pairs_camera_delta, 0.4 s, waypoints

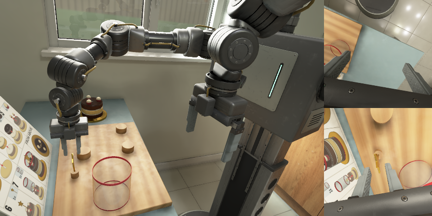R -313 149 694, -12 89 44, 93 -6 37, 30. L 104 74 459, -12 89 44, 52 43 -74, 110. Base. Camera 615, 12 -89 -43

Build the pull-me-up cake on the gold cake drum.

R: position x=-4 y=+31 z=+16 rotation rx=+0.0 ry=+0.4 rz=+0.4 | L: position x=-1 y=-1 z=+1 | base forward=+0 left=+0 turn_left=+0.0
